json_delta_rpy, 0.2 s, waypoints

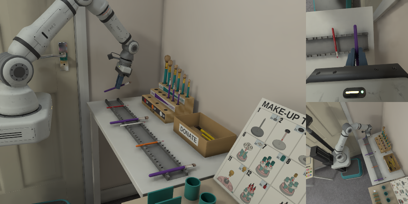R 500 288 102, -29 2 -96, -12 99 6, 8. Camera 259 -1057 522, 29 89 -35, 95 -30 4

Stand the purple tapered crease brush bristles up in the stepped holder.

{"arm": {"position": {"x": 20.4, "y": -16.0, "z": 15.3}, "rotation": {"roll": 2.6, "pitch": -9.0, "yaw": -0.7}, "grip": 0.00}}
